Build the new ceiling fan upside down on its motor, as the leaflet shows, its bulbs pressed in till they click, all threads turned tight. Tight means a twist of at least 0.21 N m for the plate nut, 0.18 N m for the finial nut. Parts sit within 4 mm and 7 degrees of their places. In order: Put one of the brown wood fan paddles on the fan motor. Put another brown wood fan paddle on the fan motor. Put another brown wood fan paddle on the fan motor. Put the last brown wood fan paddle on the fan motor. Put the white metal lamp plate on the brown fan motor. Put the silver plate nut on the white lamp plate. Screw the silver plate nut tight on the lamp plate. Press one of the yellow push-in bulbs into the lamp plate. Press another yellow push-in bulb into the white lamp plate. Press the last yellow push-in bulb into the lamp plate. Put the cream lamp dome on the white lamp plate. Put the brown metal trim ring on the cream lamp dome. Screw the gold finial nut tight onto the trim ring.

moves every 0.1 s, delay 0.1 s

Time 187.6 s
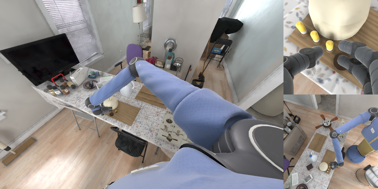C546 R405712399492580560599501512026t500475677i515523678m485524678e495576381 E477546

R501506499
hold
hold
R499499498
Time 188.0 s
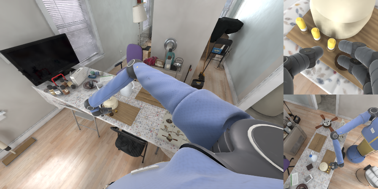C546 R405714399492580560599500513026t500475677i515523678m485524678e492578379 E477546

hold
hold
hold
hold
R499503502
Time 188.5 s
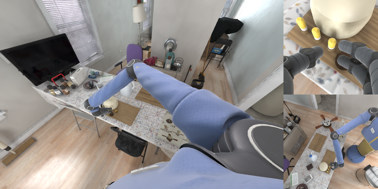C546 R405714399492580560599500513026t500475677i515523678m485524678e492578379 E477546

R498508506
R497514511
R497516514
R498514511
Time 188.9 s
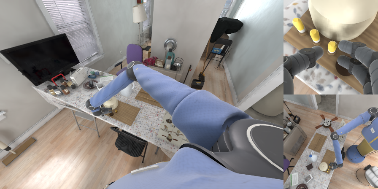C546 R404719403493580560599500512026t500475677i515523678m485524678e491581378 E477546

R499510507
hold
R500500500
hold
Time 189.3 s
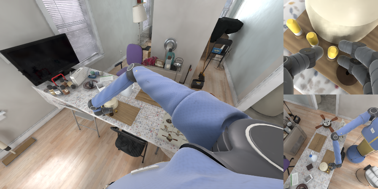C546 R404723406493580560599500513026t500475677i515523678m485524678e491584377 E477546

Rt500504500i500496500m500495500
Rt500505500m500494500
Rt500505500i500496500m500494500
Rt500505500i500496500m500494500
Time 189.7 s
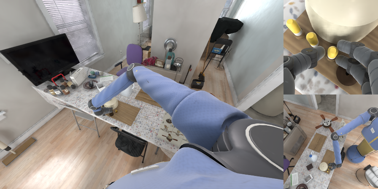C546 R404723406492580560599500513018t500479677i515520678m485520678e491584377 E477546

Rt500505500i500496500m500494500
Rt500505500i500496500m500494500
Rt500499500i500495500m500499499
Rt500502500i500499500m500497499
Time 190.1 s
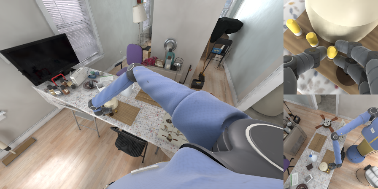C546 R404723406492580560599500513011t500483677i515516678m485516679e491584377 E477546

Rt500506498i500498499m500494498
Rt500510496i500496498m500492497
R499498499t500508497
R499494499m500492497
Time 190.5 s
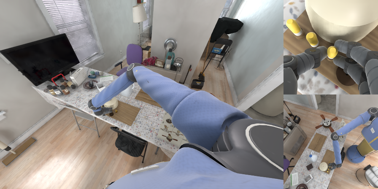C546 R404723406492580560599500513009t500484677i515515678m485515679e491584377 E477546

R499489499
R500487499
R500488499t500508497i500495498m500491497
R500492499t500509497i500494498
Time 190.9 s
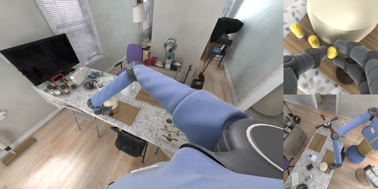C546 R404719406492580560599500513009t500484677i515515678m485515679e492581378 E477546

Rt500507497i500496498m500492497
hold
hold
hold
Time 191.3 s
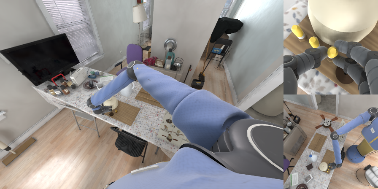C546 R404718406492580560599500513009t500484676i515515677m485515679e492580378 E477546

hold
R500498499
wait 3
R500493499
R503486499
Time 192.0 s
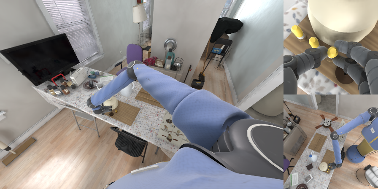C546 R404718406492580560599500513009t500484676i515515677m485515679e492580379 E477546

R513480500
R526478501500502500500
R539479503499503500500e529482515
R548482504499504500500t500508497i500495499m500491497
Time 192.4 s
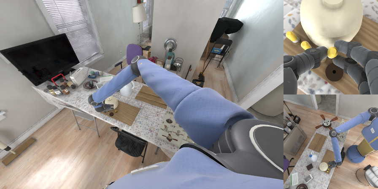C546 R412710407493580560599501511009t500484676i515515677m485515679e498575382 E477546

R552484505499504500500t500509496i500494498
R553484505498504499500t500510496i500493498m500490497
R553484504498504499500
R552483504499505499500
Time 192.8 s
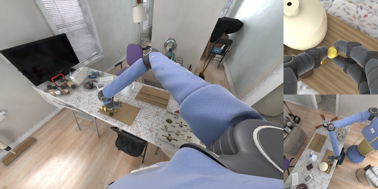C546 R432704409495581559600501506008t500485676i515515678m485515679e516567389 E477546

R552484504499505499500m500490496e541484509
R553484505499504499500e544482508
R553484504499504499500
R553484504499505499500
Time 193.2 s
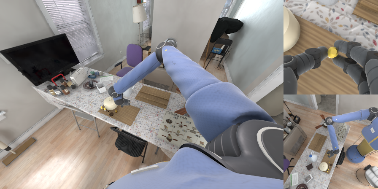C546 R458696411500582557600501500008t500485676i515515678m485515679e535559394 E477546

R552483505499505500500
R552484504499504500500
R552484504499504499500e549485499
R551484504499504499500t500508497i500494498m500491497e548484496
